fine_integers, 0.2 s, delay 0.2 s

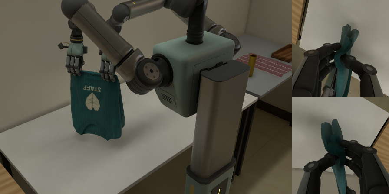R 393 173 406, -7 15 -99, -47 87 16, 5, tips 0 -8 142, 23 8 145, 0 14 147, -23 8 145. L 546 262 403, -9 15 -99, 48 -86 -17, 4, tips 0 8 142, 23 -8 145, 0 -14 147, -23 -8 145. Base. Camera -691 890 1064, 65 -56 -51, -64 -76 2
39296,17312,40583,7665,-30010,-2505,466,0,-816,14243,2303,779,14492,0,1419,14687,-2303,775,14468,54581,26219,40267,-28830,-7415,709,403,0,773,14227,2303,-781,14507,0,-1400,14712,-2303,-766,14518,0,0,0

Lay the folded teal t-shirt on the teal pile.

41659,11714,40625,10149,-29733,-136,0,0,393,13632,2303,338,14312,0,332,14292,-2303,318,14287,55294,22940,40343,-29508,-10138,188,0,0,-370,13673,2303,-354,14302,0,-284,14289,-2303,-285,14282,1,1,0
